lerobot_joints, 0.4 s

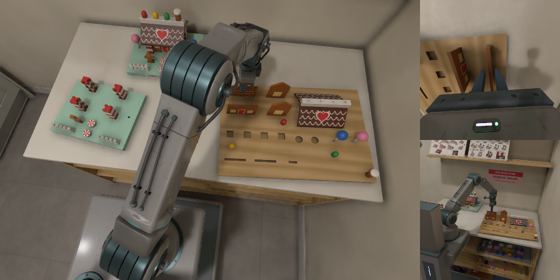R joints 19 48 -2 80 2 52 -116, 630 -209 91, 0 -1 -100, 100 8 0, 22. Torso joints 524. Base. Camera 144 -149 797, 34 5 -94, 13 -99 0
{"j1.pos": 18.8, "j2.pos": 48.0, "j3.pos": -2.0, "j4.pos": 80.1, "j5.pos": 1.5, "j6.pos": 51.9, "j7.pos": -115.9, "grip.pos": 20, "t1.pos": 523.7, "forward.pos": 0.0, "left.pos": 0.0, "turn_left.pos": 0.0}

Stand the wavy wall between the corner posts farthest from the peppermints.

{"j1.pos": 19.4, "j2.pos": 50.3, "j3.pos": -1.4, "j4.pos": 80.5, "j5.pos": 1.7, "j6.pos": 49.1, "j7.pos": -116.2, "grip.pos": 20, "t1.pos": 523.8, "forward.pos": 0.0, "left.pos": 0.0, "turn_left.pos": 0.0}
